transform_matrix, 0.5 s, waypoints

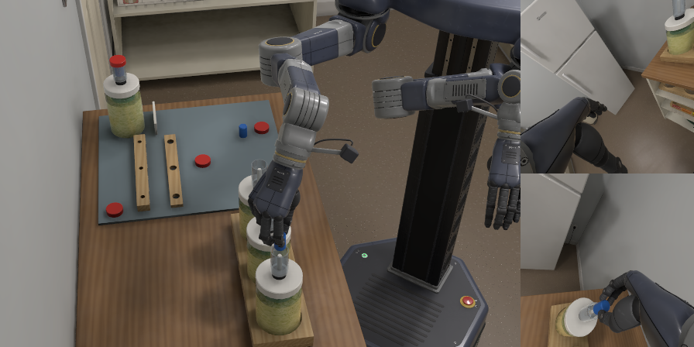R 710 -50 1143, 0 0 -100, 100 5 0, 13, tips 15 32 125, 24 61 126, 6 61 125, -10 43 56, -22 42 51. L 355 238 1083, 0 0 -100, -94 -34 0, 96, tips 15 12 123, 21 -106 124, 4 -106 125, -13 -107 122, -28 -104 102. Base. Camera 1526 430 2158, -62 -40 -67, -54 84 0
right matrix: -0.048 0.999 -0.001 0.710 0.999 0.048 0.000 -0.050 0.000 -0.001 -1.000 1.143; gripper: 0.013; thumb: 0.015 0.032 0.125; index: 0.024 0.061 0.126; middle: 0.006 0.061 0.125; ring: -0.010 0.043 0.056; little: -0.022 0.042 0.051
left matrix: 0.340 -0.940 -0.005 0.355 -0.940 -0.340 0.000 0.238 -0.002 0.004 -1.000 1.083; gripper: 0.096; thumb: 0.015 0.012 0.123; index: 0.021 -0.106 0.124; middle: 0.004 -0.106 0.125; ring: -0.013 -0.107 0.122; little: -0.028 -0.104 0.102
base: 0.000 0.000 0.000

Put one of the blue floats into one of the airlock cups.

right matrix: -0.040 0.999 -0.003 0.710 0.999 0.040 -0.004 -0.050 -0.004 -0.003 -1.000 1.141; gripper: 0.001; thumb: 0.016 0.040 0.122; index: 0.023 0.054 0.124; middle: 0.006 0.057 0.124; little: -0.021 0.041 0.053
left matrix: 0.338 -0.941 -0.002 0.355 -0.941 -0.338 0.003 0.238 -0.004 0.001 -1.000 1.083
